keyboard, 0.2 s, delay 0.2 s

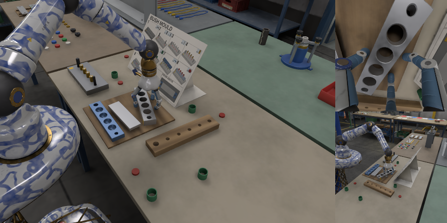R -54 679 862, 1 100 2, 96 -1 26, 75, tips 0 -61 147, 32 19 147, -34 19 147. Base. Camera 707, 2 64 76, 100 -3 0

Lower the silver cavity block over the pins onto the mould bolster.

> x12 index -3 -2 0 middle 3 -2 0
